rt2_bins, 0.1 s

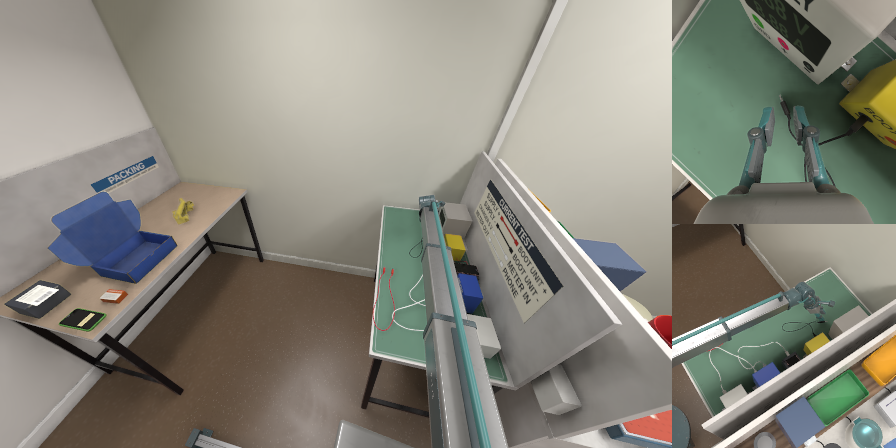R 1114 -22 81, 40 -26 -88, -66 -75 -8, 25. Base. Camera 37 195 877, 74 23 -63, 29 -96 0

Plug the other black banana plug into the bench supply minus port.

0 127 128 124 125 130 141 189 128 128 128
